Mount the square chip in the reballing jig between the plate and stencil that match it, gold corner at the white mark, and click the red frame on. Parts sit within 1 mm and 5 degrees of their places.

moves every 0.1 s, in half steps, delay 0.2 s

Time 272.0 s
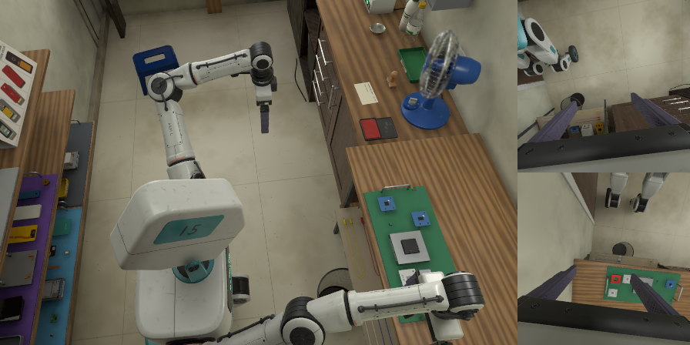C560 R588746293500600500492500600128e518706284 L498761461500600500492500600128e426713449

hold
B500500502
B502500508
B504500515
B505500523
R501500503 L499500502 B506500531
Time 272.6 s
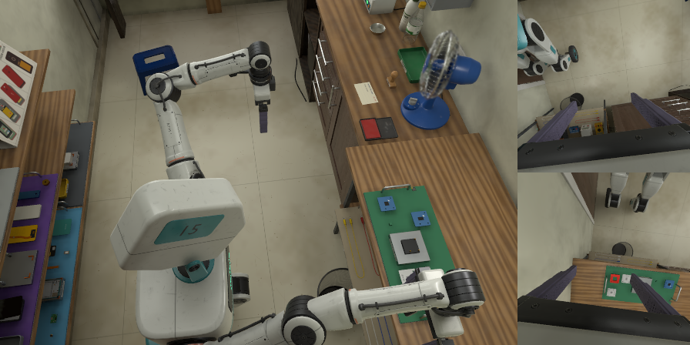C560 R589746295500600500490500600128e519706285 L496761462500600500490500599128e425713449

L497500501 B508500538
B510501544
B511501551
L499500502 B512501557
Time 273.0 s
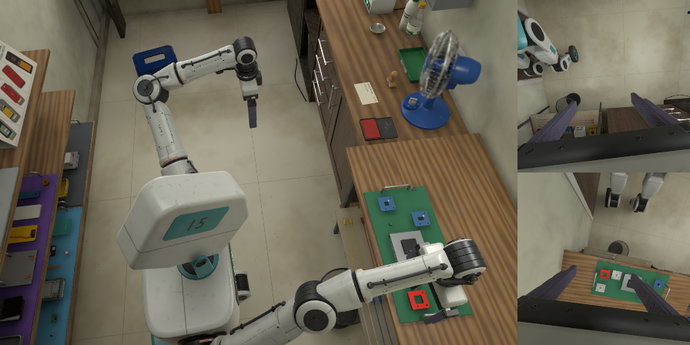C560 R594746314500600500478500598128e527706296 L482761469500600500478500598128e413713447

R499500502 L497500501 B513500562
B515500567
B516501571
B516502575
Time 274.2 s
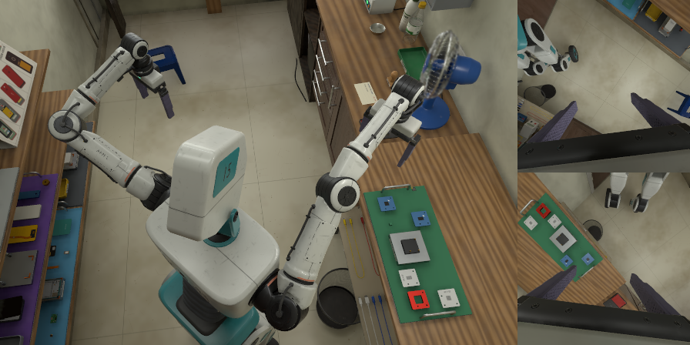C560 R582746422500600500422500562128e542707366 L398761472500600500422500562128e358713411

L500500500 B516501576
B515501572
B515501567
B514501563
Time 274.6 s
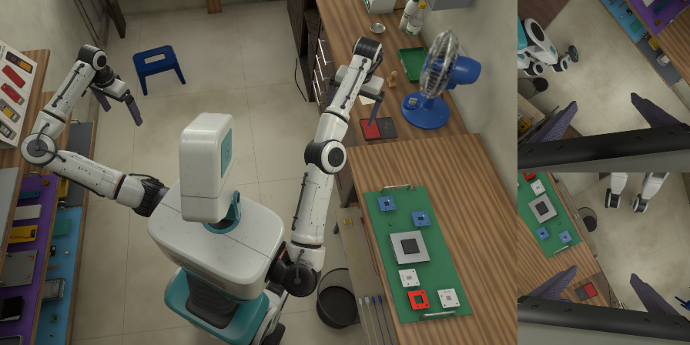C560 R562746455500600500409500542128e536707390 L371761460500600500409500542128e346713392

R502500501 B512500558
L500500500 B511500552
B510500545
L502500501 B509501539
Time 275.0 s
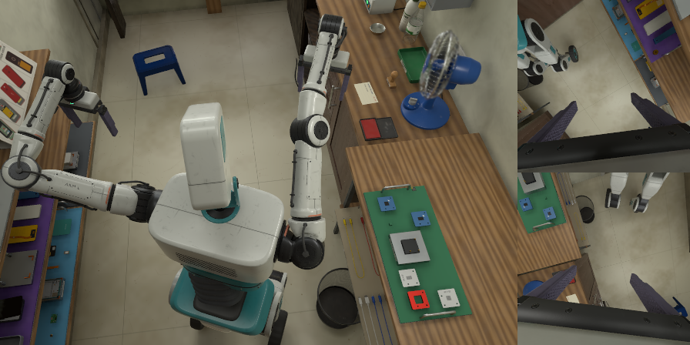C560 R542746475500600500403500526128e527707407 L353761447500600500403500526128e340713375

B507501532
B505500525
R503500499 L502498501 B503500517
R505500498 L504498502 B502500509
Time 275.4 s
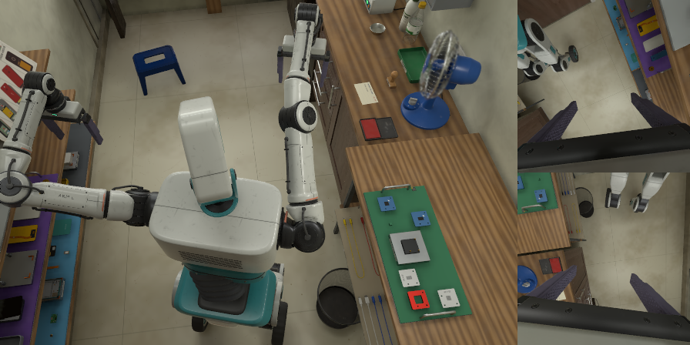C560 R528746486500600500401500516128e521706416 L343761438500600500401500516128e338713366

hold
hold
R500500500
hold
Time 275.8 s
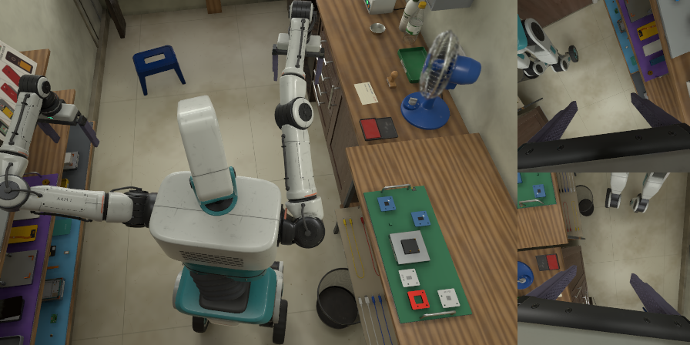C560 R527746487500600500401500514128e520706417 L342761437500600500401500514128e338713364

hold
R502500501500500500460
R504500500500502500460
R512502499500508500460
R521502499500514500460
R537504499500522500474
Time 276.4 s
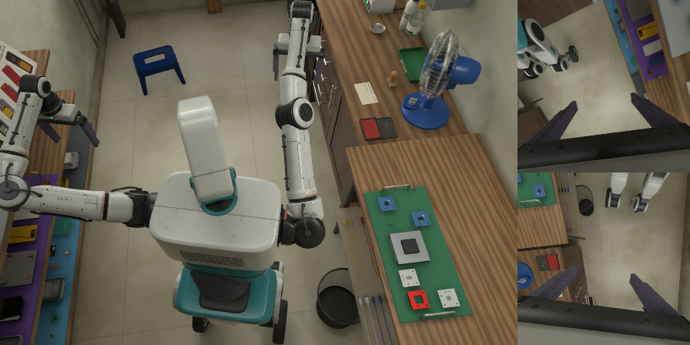C560 R528746487500600500401500515105e520706417 L343761437500600500401500514128e338713365

R553506498500530500500e509506505
R568510494500540500500e510504503
R577516490500548500500e512496499
R590520481500556500500e511492497
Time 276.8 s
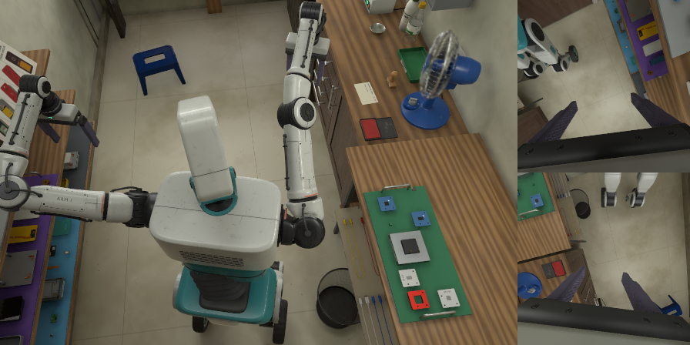C560 R535747487500600500405500531078e522706418 L342761437500600500401500514128e338713365

R599524474500560500500e511492497
R601530469501562498500e511492497
R600534463499564497500e513494497
R595536454498566499500
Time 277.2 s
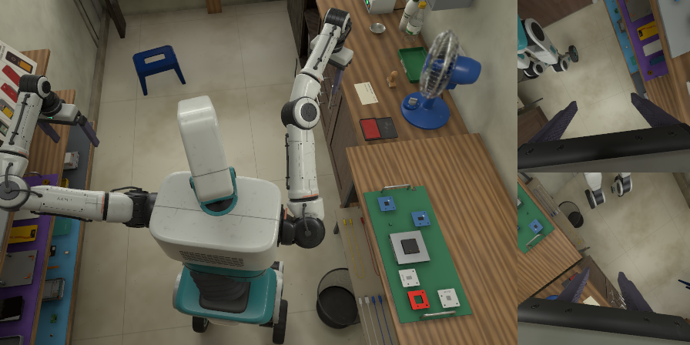C560 R557752482499600500429499571068e525705417 L342761437500600500401500514128e338713365

R594538447500564500500
R590542443501564498500
R584544437499564497500e509502500
R577546432498564499500e512500499
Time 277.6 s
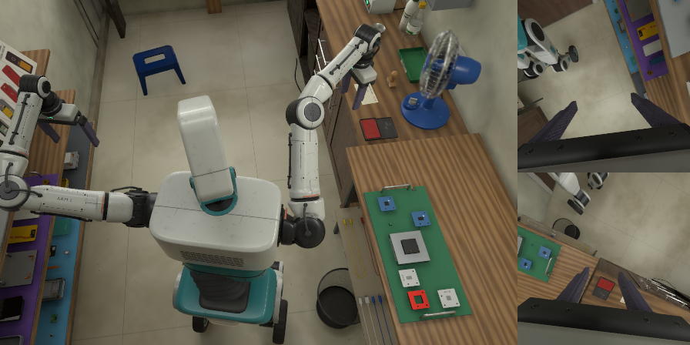C560 R578761471499600500472499596068e527704417 L343761437500600500401500514128e338713365

R574548425498564499500e513504502
R570550421498564499500e512508504
R561552419499564497500e512510506
R555552414499566497500e512510506
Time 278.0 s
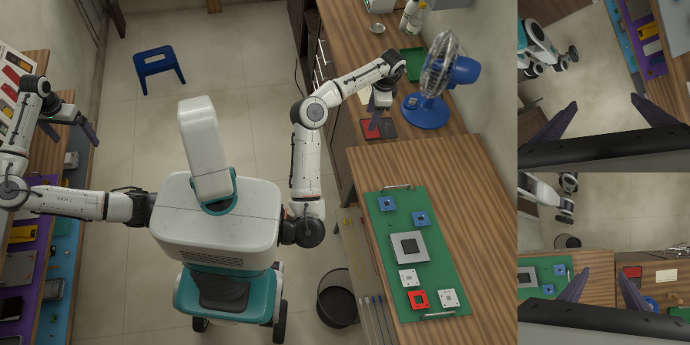C560 R595771455499600500521500598068e531705417 L343761437500600500401500514128e338713365

R549554408500566500500
R542558409500564500500
R536558408498562499500
R528558406498562499500e519516507
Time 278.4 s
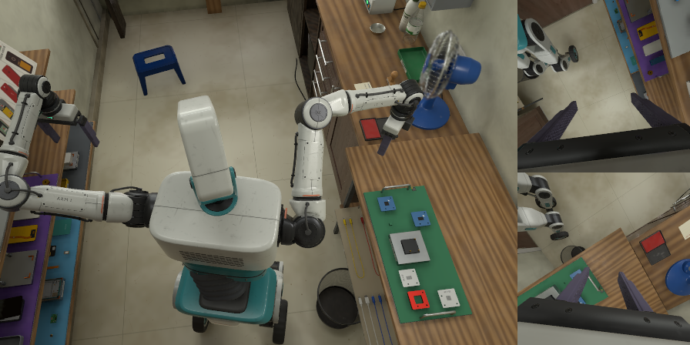C560 R606783436499600501565500576068e534708419 L342761437500600500401500514128e338713365

R520558409498560499500e521512504
R510554418498554499500
R505548428500546500500
R502544443500538500500
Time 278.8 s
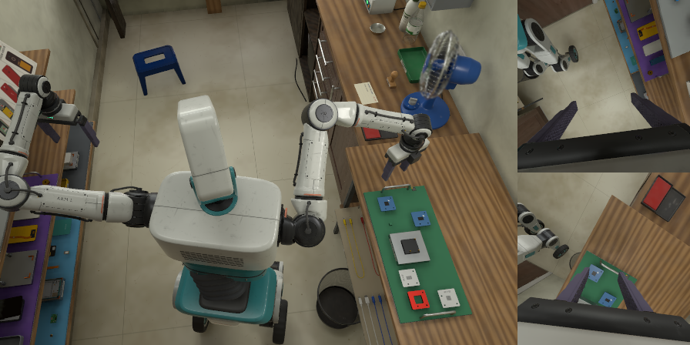C560 R611796415500600500592500538068e539711420 L343761437500600500401500514128e338713365

R499544457498528499500
R499550470498518499500e515518505
R500552482500512500500
R500544491
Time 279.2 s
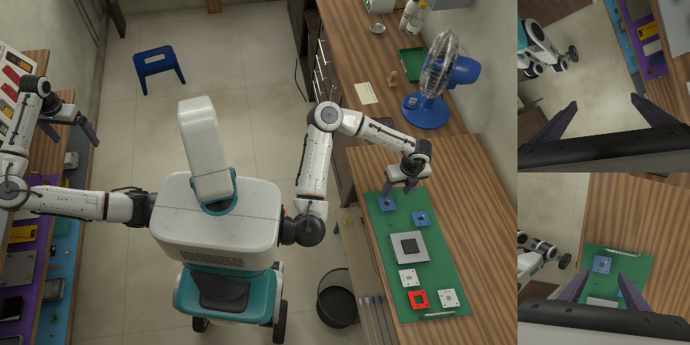C560 R611806404500600500599500513068e543716421 L342761437500600500401500514128e338713365

R499530497
R497514501
R500504500
hold
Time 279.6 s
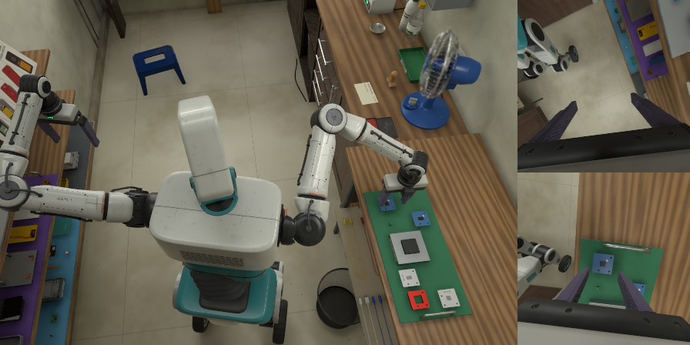C560 R611815402500600500600500509068e545719422 L343761437500600500401500514128e338713365

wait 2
R498504504
R497512510
R495522513500498500500
R495528515
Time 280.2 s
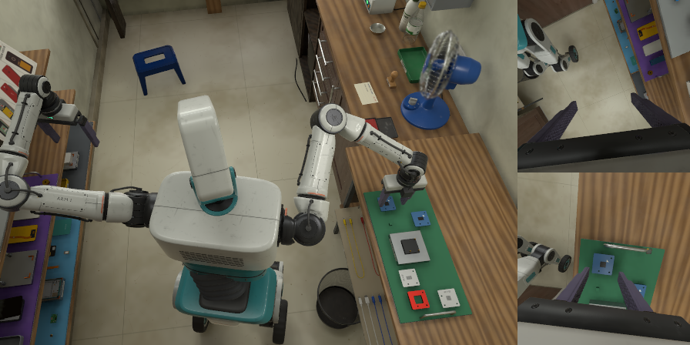C560 R611815403500600500600500509068e545720422 L342761437500600500401500514128e338713365

R495530513500498500500
R495528509500498500500
R497522505
R499516502e504502500
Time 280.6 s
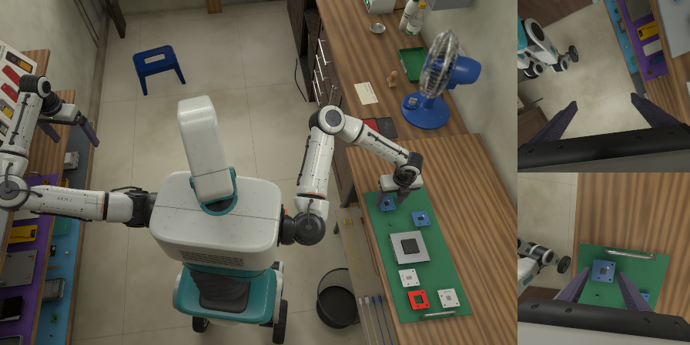C560 R610821406500600500599500511068e544723424 L342761437500600500401500514128e338713365

hold
hold
hold
R500500500500500500485
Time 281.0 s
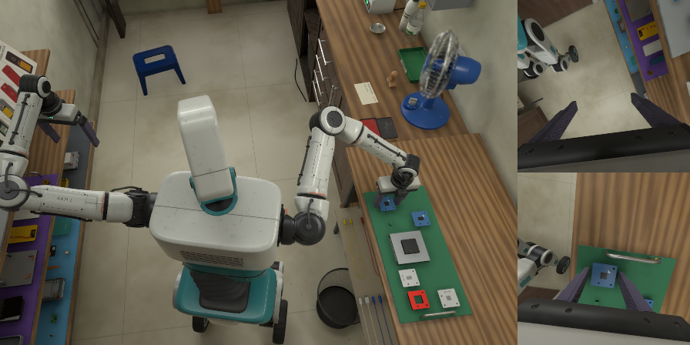C560 R610824406500600500599500511068e545724424 L342761437500600500401500514128e338713365

hold
hold
hold
hold
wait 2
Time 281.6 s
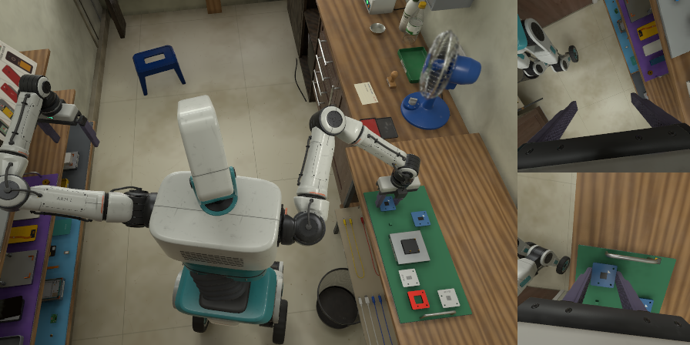C560 R610824406500600500599500511056e545724424 L342761437500600500401500514128e338713365

hold
R501488498
R504476493
R509464469
R517458441
R525462416e541470476
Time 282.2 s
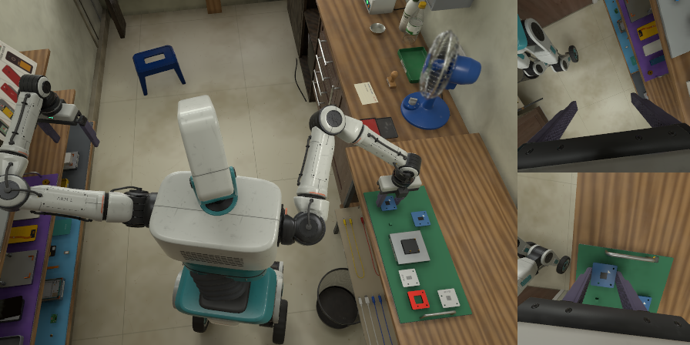C560 R610821405500600500599500511056e545721423 L342761437500600500401500514128e338713365

R528474402e556472470
R530486396e566482468
R531496395e571494467
R530504401e567498465
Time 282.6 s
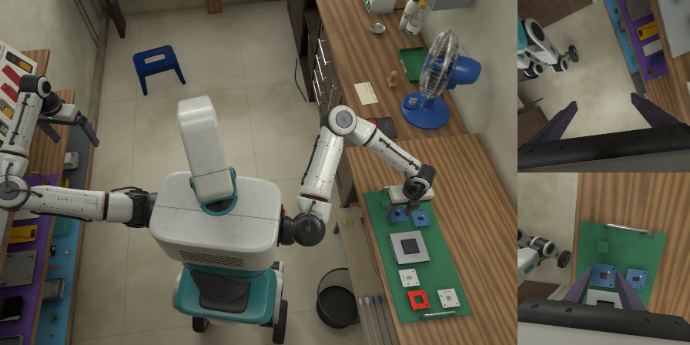C560 R615814389500600501599500511056e553717418 L342761437500600500401500514128e338713365

R526506414e558498465
R517506446
R508506475
R502504492
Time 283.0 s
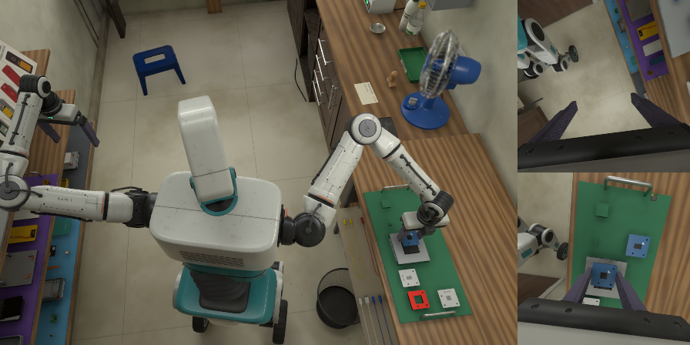C560 R621814366499600501599500511056e570715409 L343761437500600500401500514128e338713365

R499500497498500499500
hold
hold
hold
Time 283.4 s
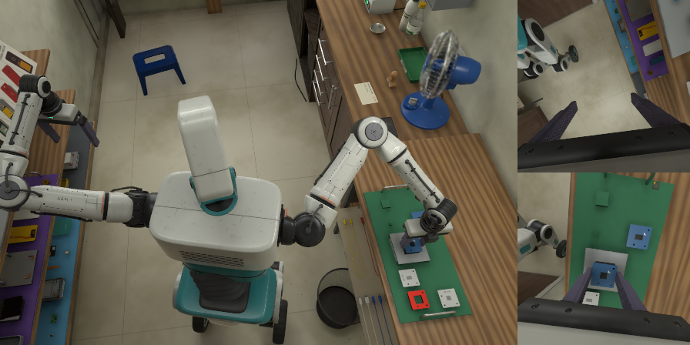C560 R622815364500600500599500511056e570716409 L342761437500600500401500514128e338713365

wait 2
R502506501
R501512503
R502514501
R500510500
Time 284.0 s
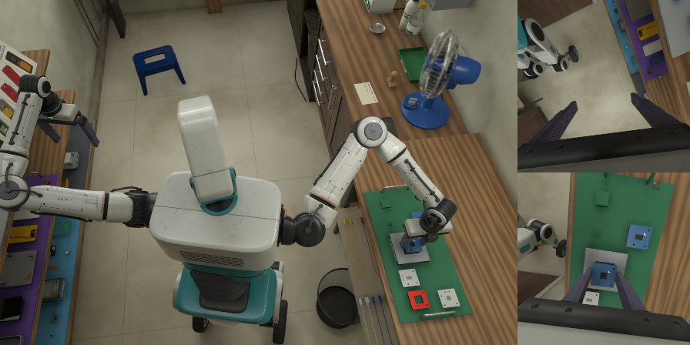C560 R622816364500600500599500511056e571717409 L342761437500600500401500514128e338713365

R500510500
R500508500
R500506500
R500506500
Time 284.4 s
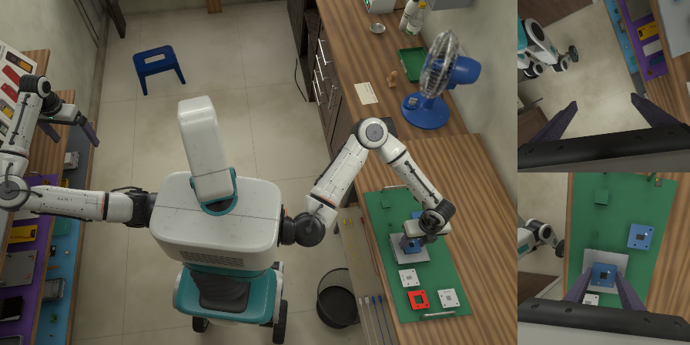C560 R622818364500600500599500511056e571718409 L342761437500600500401500514128e338713365

hold
hold
hold
R500502500500500500512
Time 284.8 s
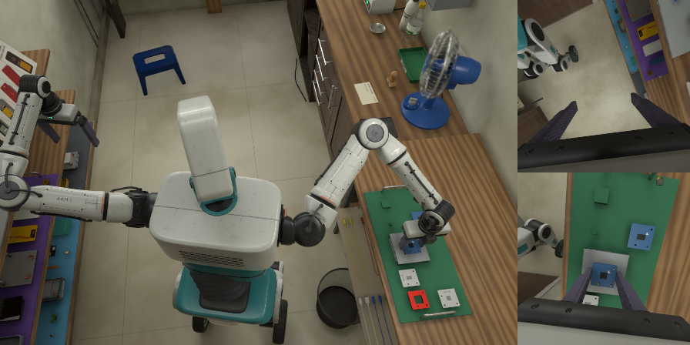C560 R622819364500600500599500511056e572718409 L342761437500600500401500514128e338713365

hold
hold
hold
hold
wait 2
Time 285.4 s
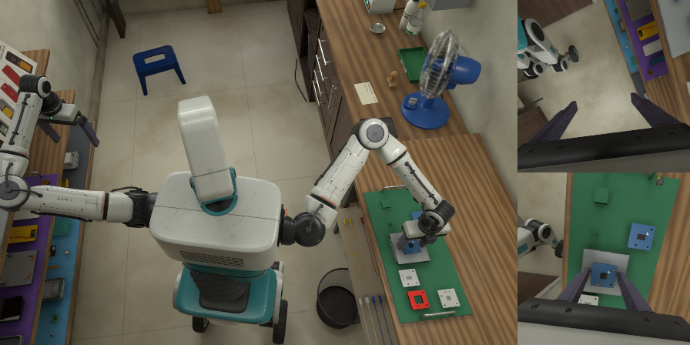C560 R622819364500600500599500511068e572718409 L342761437500600500401500514128e338713365

hold
R499490502500500500460
R501480507500496500460
R509474527500478500460
R517472551500458500500
R523478579500438500465e475486510
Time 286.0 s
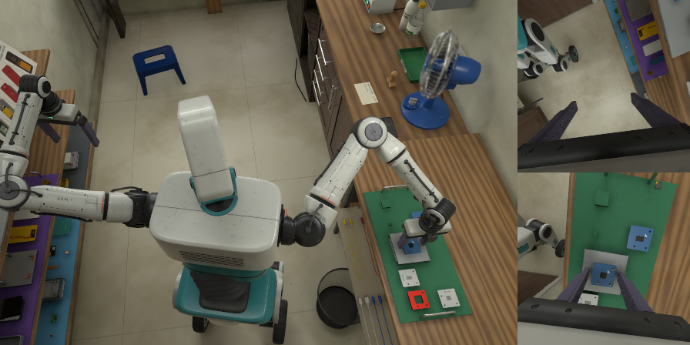C560 R623816367500600500598500518056e570717409 L342761437500600500401500514128e338713365

R529490602500420500500e478490509
R532498613500412500500e484500510
R532500613500410500500e493510510
R534500614500408500500e500510504
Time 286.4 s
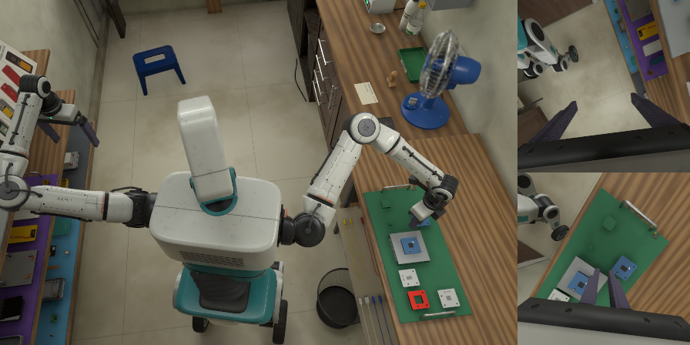C560 R629813387500600500573500568021e565715412 L342761437500600500401500514128e338713365

R534500614502410501500e508514502
R530500608502414501500e515520501
R529502598503422499500e519522498
R520510571503444499500e517522497
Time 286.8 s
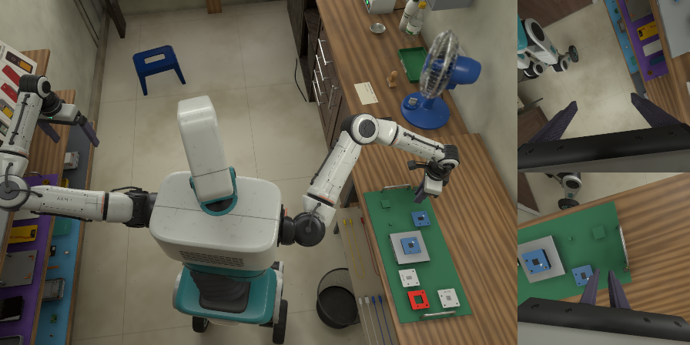C560 R636812412499600499513501599021e566719413 L342761437500600500401500514128e338713365

R512518542501468498500e514518498
R506534519501486498500
R504544506
R500540500
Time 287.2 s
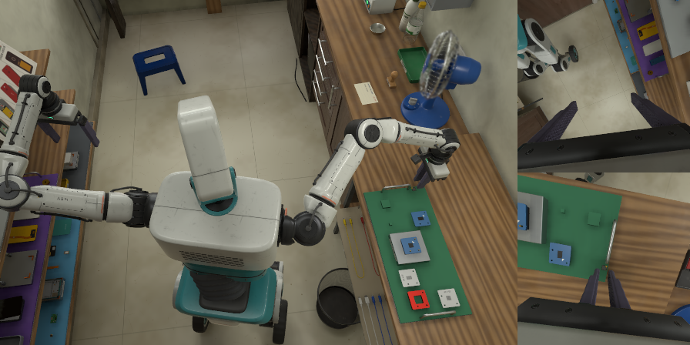C560 R639817422500600499484501599021e570724413 L342761437500600500401500514128e338713365

R500530500
R501516498
hold
hold
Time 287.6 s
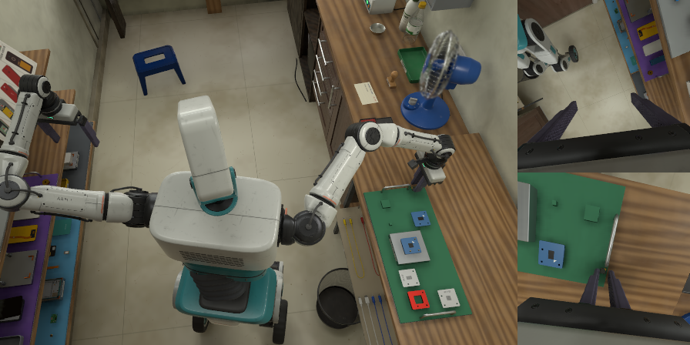C560 R640823422500600500484500599021e570728413 L342761437500600500401500514128e338713365

hold
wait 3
R498504499
R498510499
R498510499
